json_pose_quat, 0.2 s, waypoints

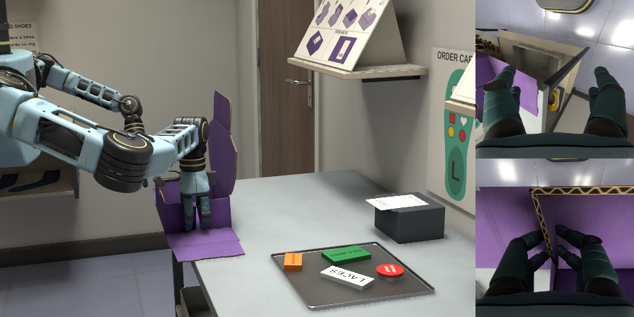R 469 -111 817, 0 0 -100, 2 100 0, 0, tips 18 -7 130, 19 7 130, -19 8 130, -19 -6 130. L 388 320 820, 5 -48 -88, -10 87 -48, 112, tips 19 66 131, 19 -66 131, -19 -66 131, -19 67 131. Base. Camera 241 -1521 1326, 22 94 -24, 97 -24 -3
{"right": {"position": [0.469, -0.111, 0.817], "rotation": [0.002, 0.009, 1.000, 0.000], "gripper": 0.000, "thumb": [0.018, -0.007, 0.130], "index": [0.019, 0.007, 0.130], "middle": [-0.019, 0.008, 0.130], "ring": [-0.019, -0.006, 0.130]}, "left": {"position": [0.388, 0.320, 0.820], "rotation": [0.014, -0.054, 0.968, -0.247], "gripper": 0.112, "thumb": [0.019, 0.066, 0.131], "index": [0.019, -0.066, 0.131], "middle": [-0.019, -0.066, 0.131], "ring": [-0.019, 0.067, 0.131]}, "base": [0.000, 0.000, 0.000]}

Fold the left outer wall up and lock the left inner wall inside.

{"right": {"position": [0.469, -0.112, 0.812], "rotation": [0.001, 0.008, 1.000, -0.002], "thumb": [0.019, 0.005, 0.125], "index": [0.019, -0.011, 0.121], "middle": [-0.019, -0.009, 0.121], "ring": [-0.019, 0.011, 0.121]}, "left": {"position": [0.390, 0.336, 0.789], "rotation": [0.025, -0.071, 0.933, -0.351], "index": [0.019, -0.065, 0.131]}}
